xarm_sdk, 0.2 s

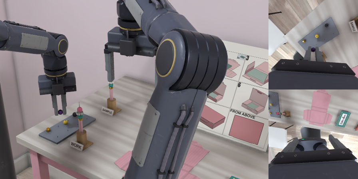R 367 -86 305, 0 0 -100, 0 -100 0, 110. L 515 227 82, 0 0 -100, 56 -83 0, 14. Base. Camera -455 -413 717, 83 33 -44, 36 -93 -1
right.set_servo_cartesian([367.1, -86.4, 305.1, 180.0, 0.1, 0.0])
right.set_gripper_position(850)
left.set_servo_cartesian([514.6, 226.7, 82.4, 179.9, 0.1, 33.9])
left.set_gripper_position(110)
base.move(0.0, 0.0, 0.0)

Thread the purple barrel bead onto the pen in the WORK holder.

right.set_servo_cartesian([367.4, -86.5, 305.0, 180.0, 0.1, 0.0])
left.set_servo_cartesian([505.4, 203.8, 127.6, 179.9, 0.1, 33.4])
left.set_gripper_position(84)
